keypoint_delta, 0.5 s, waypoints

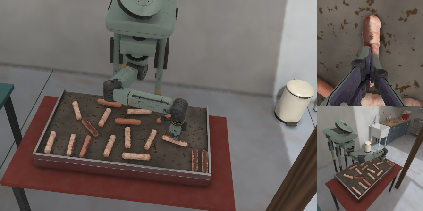R 196 1238 1112, 6 98 17, -34 18 -92, 0. Base. Camera 1284, 6 68 73, 100 -9 0

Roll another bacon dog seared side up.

R496488493507499523479505448 B500500500
